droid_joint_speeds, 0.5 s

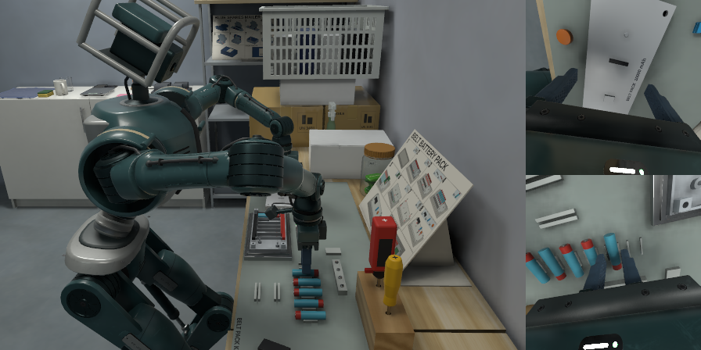R joints 107 29 -124 107 -83 62 71, 422 -122 42, 0 -1 -100, -1 100 -1, 26. L joints 109 74 -124 120 86 -74 132, 366 335 47, 0 0 -100, 100 -5 0, 110. Torso joints 294. Base. Camera 355 -1007 643, -4 92 -38, 100 3 -1

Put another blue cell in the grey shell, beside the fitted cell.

[-0.06, -0.02, -0.02, -0.02, -0.05, -0.04, 0.01, 0.77, 0.00, 0.00, 0.00, 0.00, 0.00, 0.00, 0.00, 0.00, 0.000, 0.000, 0.000, 0.000]
